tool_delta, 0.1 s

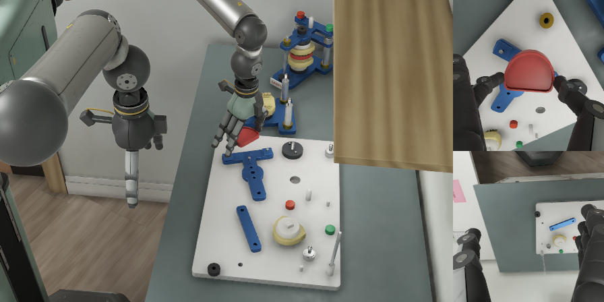R -163 844 822, 0 100 0, 9 0 100, 126, tips 0 -75 145, 23 74 147, 0 74 147, -23 74 147. L 49 1123 1222, 1 100 1, 78 -2 63, 63, tips 0 42 145, 23 -86 142, 0 -38 146, -23 -79 145. Base. Camera 1223, 0 70 72, 100 0 0

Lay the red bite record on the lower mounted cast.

R500500500500500500500 L527543496499500467485t500488498i500496497m500518497r500500500 B500500500
